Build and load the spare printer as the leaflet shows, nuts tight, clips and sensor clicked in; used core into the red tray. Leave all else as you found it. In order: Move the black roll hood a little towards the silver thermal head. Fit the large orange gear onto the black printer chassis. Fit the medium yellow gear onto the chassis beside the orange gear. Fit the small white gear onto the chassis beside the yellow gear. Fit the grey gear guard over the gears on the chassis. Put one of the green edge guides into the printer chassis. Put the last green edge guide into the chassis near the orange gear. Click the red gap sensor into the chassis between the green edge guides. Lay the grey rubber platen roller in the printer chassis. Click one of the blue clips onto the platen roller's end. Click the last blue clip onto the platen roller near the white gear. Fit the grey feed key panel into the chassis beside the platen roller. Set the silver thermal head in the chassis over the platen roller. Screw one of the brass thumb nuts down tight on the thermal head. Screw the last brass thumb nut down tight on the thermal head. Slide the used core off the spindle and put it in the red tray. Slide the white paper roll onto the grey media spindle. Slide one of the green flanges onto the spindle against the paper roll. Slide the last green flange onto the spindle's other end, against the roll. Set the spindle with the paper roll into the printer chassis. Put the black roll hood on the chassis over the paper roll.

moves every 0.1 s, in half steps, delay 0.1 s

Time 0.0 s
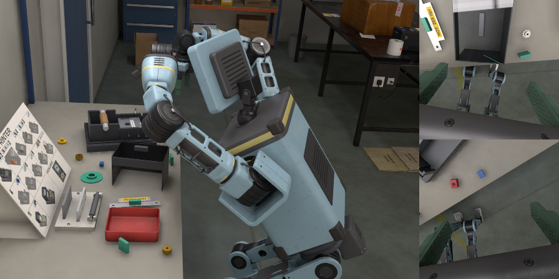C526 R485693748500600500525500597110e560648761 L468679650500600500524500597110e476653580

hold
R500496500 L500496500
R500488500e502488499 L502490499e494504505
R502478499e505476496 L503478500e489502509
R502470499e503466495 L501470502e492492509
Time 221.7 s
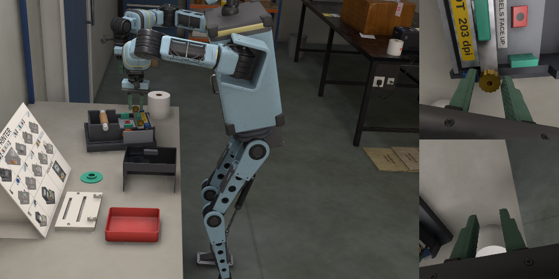C526 R412697806500600501500499600030e461640865 L435718751500600500400500505036e455627687

hold
L500500500500500500500
hold
L500500500500508500500
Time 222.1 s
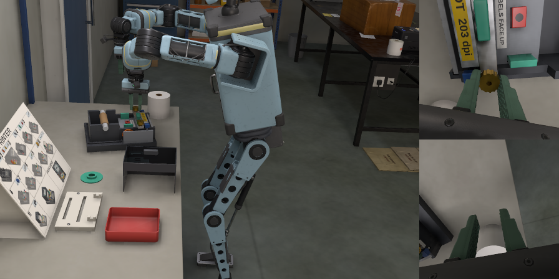C526 R412697806500600501500499600030e461640865 L435718751500600500400500504025e455627687

L500500500500550500500
L500500500502592499500
L500500500502612499500e499512493
L500500500502618499500
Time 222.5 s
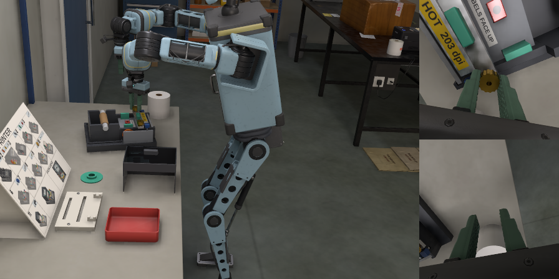C526 R412697806500600501500499600030e461640865 L435718751500600500412500548025e455629686

L500500500500618500500
L500500500502618499500e499510496
L500500500502618499500
L500500500500618500500e499508496
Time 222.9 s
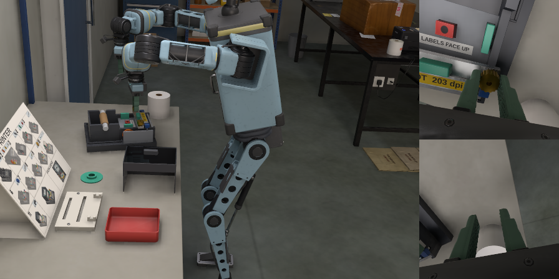C526 R412697806500600501500499600030e461640865 L435718751500600500482500598025e454631685

L500500500500618500500
L500500500502618499500e500506497
L499500498502618499500
L499500498502618499500
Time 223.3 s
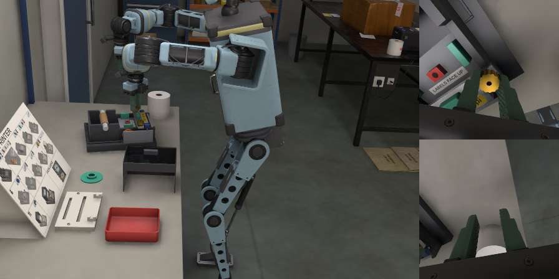C526 R412697806500600500500500600030e461640865 L435718751500600500564500577025e454633684

L499500498502618499500e499506498
L499500498502618499500
L497500500500618500500
L497500500500618500500e500504500
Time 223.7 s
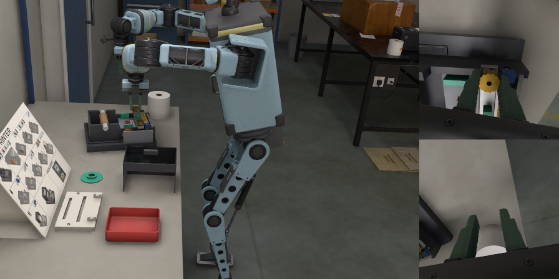C526 R412697806500600501500499600030e461640865 L435718751500600500600500499025e454635683

L498500501502618499500
L498500501502618499500e500504500
L498500501502618499500
L498500501500618500500e500504500
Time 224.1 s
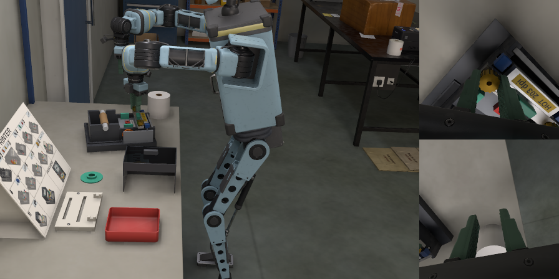C526 R412697806500600501500499600030e461640865 L435718751500600500563500422025e454636682

L498500501500618500500
L498500501502618499500e500502500
L498500501502618499500
L498500501503618500500e499502498
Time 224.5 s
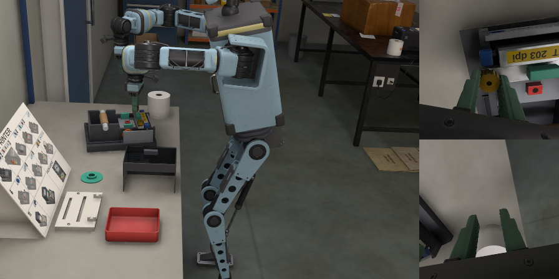C526 R412697806500600501500499600030e461640865 L435718751501600499480500402025e454637682

L500500503503618500500
L500500503502610499500
L500500503502568499500
L500500503502524499500e500496500
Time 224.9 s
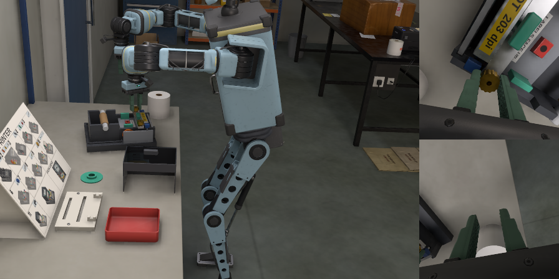C526 R412697806500600501500499600030e461640865 L435718751500600499415500447025e454638682

hold
hold
L500500503502500499511
hold
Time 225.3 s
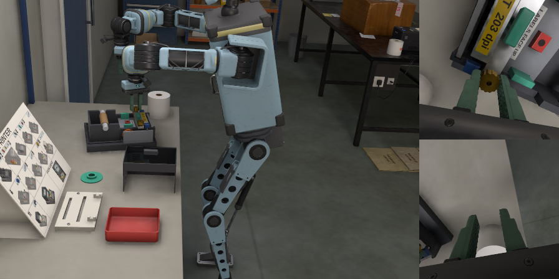C526 R412697806500600501500499600030e461640865 L435718751500600499413500451025e454638682

hold
hold
L502500499500492500500
L499500498500450500500
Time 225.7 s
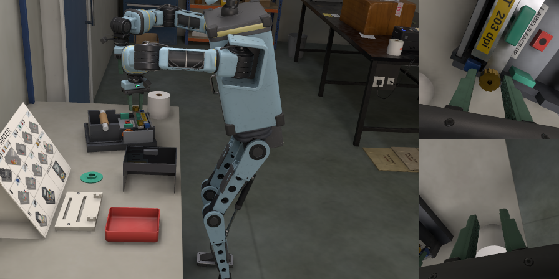C526 R412697806500600501500499600030e461640865 L434718752501600500413501450036e454638682

L499502498498408501500e501496502
L500502500498386501500
L500500500498382501500
L502500499500382500500e500496500
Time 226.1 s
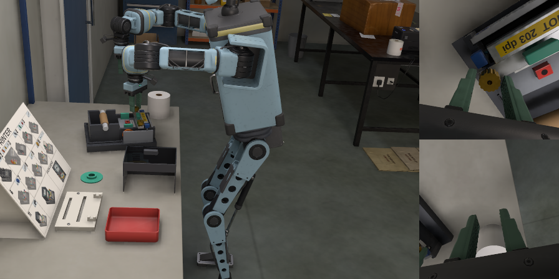C526 R412697806500600500500500600030e461640865 L434718751500600500464500407036e454637682

L500498500500382500500
L500498500498384501500e500492503
L500502500498384501500
L500500500500382500500e500492503
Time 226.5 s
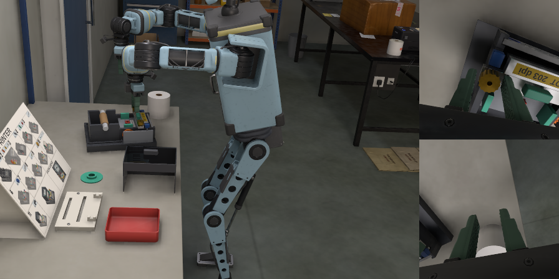C526 R412697806500600501500499600030e461640865 L434718751500600500548500412036e454637682

L500500497500382500500
L500500497498382501500
L500500500500382500500e500494503
L501500502500382500500
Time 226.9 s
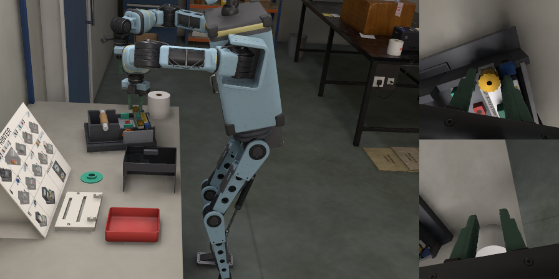C526 R412697806500600501500499600030e461640865 L435719751500600500598500481036e454636682

L500500500500390500500e501492504
L502500499499432498500
L500498500500476500500
L500502500500496500500
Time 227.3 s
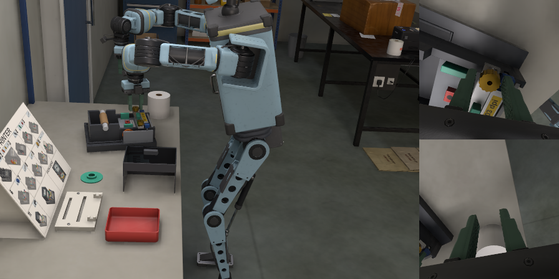C526 R412697806500600500500500600030e461640865 L435718751500600500590500543036e454634683

hold
L500500500500500500464
hold
hold
